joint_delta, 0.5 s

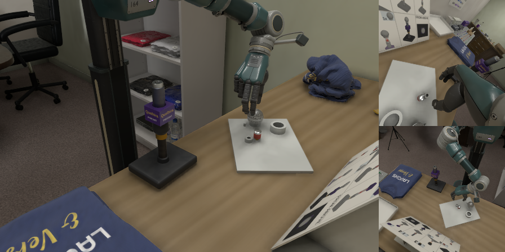R joints 94 6 -119 78 -98 95 -27, 564 -28 134, 1 0 -100, 15 -99 0, 56, tips 15 11 124, 24 82 126, 7 83 126, -10 40 66, -21 39 59. Torso joints 758. Camera 884 -742 519, -53 68 -51, 80 60 -1

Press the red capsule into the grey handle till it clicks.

R422441480385463458466500t500500500i500501500m500500500r500500500l500500500
